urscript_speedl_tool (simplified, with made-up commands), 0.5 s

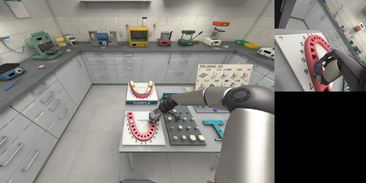R 107 555 312, 0 100 1, -98 0 -22, 2, tips 14 27 90, 16 48 92, 6 36 58, -9 34 51. Base. Camera 568, 0 67 74, 100 0 0

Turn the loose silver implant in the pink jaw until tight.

speedl(in_tool([0.000, -0.008, 0.001, 0.00, 0.00, 2.12]), a=5)
rq_move(255)
set_thumb([0.000, 0.000, 0.000])
set_index([0.000, 0.000, 0.000])
set_middle([0.000, 0.000, -0.008])
set_ring([0.000, 0.002, -0.005])
set_base([0.000, 0.000, 0.000])
